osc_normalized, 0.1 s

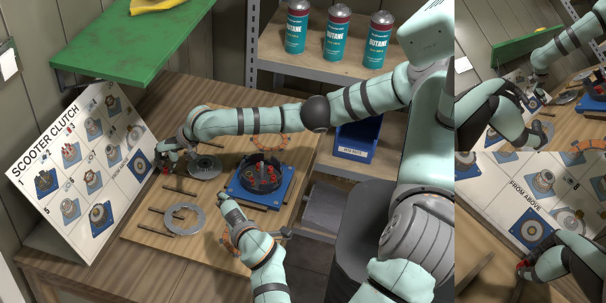R 667 -100 35, 5 10 -99, 100 0 5, 3, tips 12 29 105, 13 52 105, 5 37 62. L 430 52 115, 36 -54 -76, -71 36 -60, 19, tips 14 -18 90, 14 -62 91, 5 -37 63. Base. Camera 155 795 1043, 26 -69 -68, -94 -35 0

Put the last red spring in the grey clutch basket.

[-0.006, -0.002, 0.025, -0.001, 0.002, 0.014, 0.99, 0.000, 0.006, -0.002, 0.001, -0.009, 0.003, 0.000, 0.000, 0.000, 0.000, 0.000, 0.000, 0.000, 0.000, 0.000, 0.52, 0.000, 0.000, 0.000, 0.000, 0.000, 0.000, 0.000, 0.000, 0.000, 0.000, 0.000, 0.000]
